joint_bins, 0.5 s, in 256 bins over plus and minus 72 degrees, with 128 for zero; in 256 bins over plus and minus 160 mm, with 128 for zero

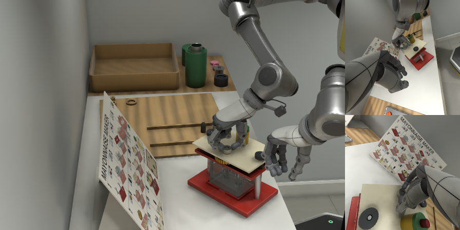R joints 96 15 -101 91 58 -80 117, 666 107 159, 2 -8 -100, 97 -24 4, 13, tips 17 30 120, 18 69 122, 7 49 68, -11 47 60. L joints 49 64 -28 90 104 -84 -46, 655 359 247, 0 0 -100, -22 98 0, 14, tips 16 -35 134, 25 -66 135, 6 -66 135, -11 -66 131. Torso joints 815. Base. Camera 1283 1121 925, -36 -80 -49, -91 41 0

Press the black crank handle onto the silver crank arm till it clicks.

133 147 131 150 126 133 119 50 127 122 129 127 135 129 128 126 136 128 125 135 128 128 128 128 128 128 128 35 128 128 128 128 128 128 128 128 128 128 128 128 131 128 128 128
